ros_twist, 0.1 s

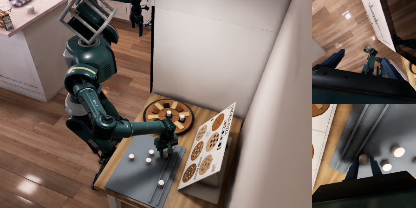R 471 -371 36, -1 0 -100, -89 -46 1, 33. L 221 444 265, 1 0 -100, 52 -85 0, 110. Base. Camera 459 -1181 1176, -4 71 -70, 100 8 3

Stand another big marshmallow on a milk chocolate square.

right_twist: {linear: {x: 0.006, y: -0.002, z: -0.021}, angular: {x: 0.02, y: 0.07, z: 0.00}}
right_gripper: {position: 0.030}
left_twist: {linear: {x: 0.000, y: 0.000, z: 0.000}, angular: {x: 0.00, y: 0.00, z: 0.00}}
left_gripper: {position: 0.110}
cmd_vel: {linear: {x: 0.000, y: 0.000}, angular: {z: 0.00}}
